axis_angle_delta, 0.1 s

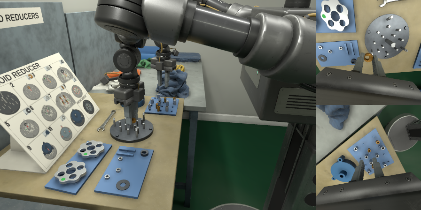R 460 -240 958, 0 0 -100, -94 34 0, 25. L 512 94 946, -1 0 -100, -29 -96 0, 25. Base. Camera 300 713 1306, 17 -89 -43, -98 -19 0

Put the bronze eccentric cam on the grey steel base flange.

right position: 0.0 0.0 0.0
left position: 1.8 -5.2 0.4; rotation: 0.00 -0.04 1.00 14.0; gripper: 1.3
base: 0.0 0.0 0.0
